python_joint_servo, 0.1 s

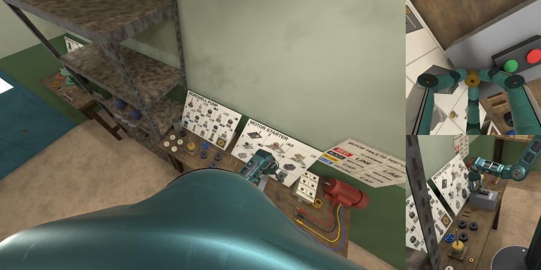R joints 37 13 79 -29 -65 -130, 389 -295 101, 0 1 -100, -16 99 1, 21, tips 0 -21 153, 16 9 153, -16 9 154. Torso joints 827. Base. Camera 97 12 926, 51 9 -85, 17 -99 0
arm.servo_j([0.649, 0.232, 1.377, -0.510, -1.128, -2.270])
arm.gripper.move(0.021)
arm.move_thumb(0.000, -0.021, 0.153)
arm.move_index(0.016, 0.009, 0.153)
arm.move_middle(-0.016, 0.009, 0.154)
torso.move(0.827)
base.move(0.000, 0.000, 0.000)

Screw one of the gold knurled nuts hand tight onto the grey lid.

arm.servo_j([0.607, 0.331, 1.230, -0.673, -1.398, -1.772])
arm.gripper.move(0.005)
arm.move_thumb(0.000, -0.009, 0.147)
arm.move_index(0.004, 0.002, 0.146)
arm.move_middle(-0.002, 0.001, 0.145)
